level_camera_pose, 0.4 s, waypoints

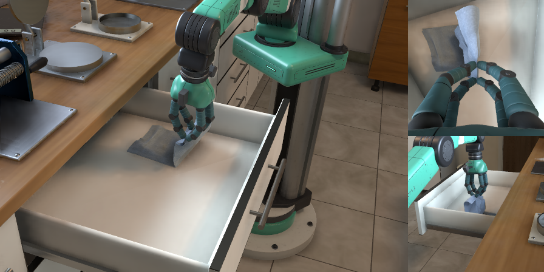R 0 598 934, -3 99 14, 87 9 -48, 0, tips 18 -5 148, 18 10 148, -18 9 149, -18 -6 149. Camera 1433, 3 55 84, 100 -5 0
R500649483497599514587509452000t500500500i500500500m500500500r500500500

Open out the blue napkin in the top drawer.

R500649484t500511495i500484493m500484492r500517492
